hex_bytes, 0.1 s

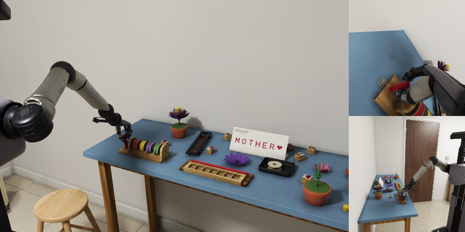R -278 673 1511, 8 100 -3, 52 -2 85, 26, tips 13 21 104, 20 59 105, 6 59 105, -8 34 56. Base. Camera 740, -2 35 94, 100 5 0

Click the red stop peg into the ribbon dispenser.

800800800800800800C7080080D8008008008008007F3800800800800800800800
